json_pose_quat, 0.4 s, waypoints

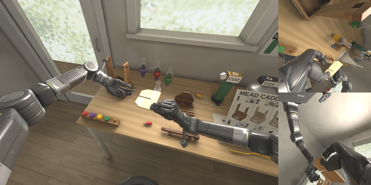R 388 -100 220, 46 89 -3, -18 12 98, 0, tips 17 39 124, 21 54 125, 7 51 123, -10 43 56, -22 42 51. L 517 1 224, -47 -88 7, -15 15 98, 32, tips 15 -23 124, 24 -70 125, 6 -70 125, -10 -40 66, -22 -39 59. Base. Head -5 46. Camera 73 -8 656, 69 -6 -72, -9 -100 0
{"right": {"position": [0.388, -0.100, 0.220], "rotation": [0.236, 0.095, 0.711, 0.656], "gripper": 0.000, "thumb": [0.017, 0.039, 0.124], "index": [0.021, 0.054, 0.125], "middle": [0.007, 0.051, 0.123], "ring": [-0.010, 0.043, 0.056], "little": [-0.022, 0.042, 0.051]}, "left": {"position": [0.517, 0.001, 0.224], "rotation": [0.723, 0.642, -0.233, -0.101], "gripper": 0.032, "thumb": [0.015, -0.023, 0.124], "index": [0.024, -0.070, 0.125], "middle": [0.006, -0.070, 0.125], "ring": [-0.010, -0.040, 0.066], "little": [-0.022, -0.039, 0.059]}, "base": [0.000, 0.000, 0.000], "head": [-0.089, 0.802]}

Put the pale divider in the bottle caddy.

{"right": {"position": [0.387, -0.099, 0.221], "thumb": [0.016, 0.063, 0.113], "index": [0.020, 0.038, 0.118], "middle": [0.005, 0.043, 0.120], "little": [-0.021, 0.041, 0.052]}, "left": {"position": [0.516, 0.003, 0.225], "ring": [-0.010, -0.040, 0.065], "little": [-0.021, -0.040, 0.059]}}
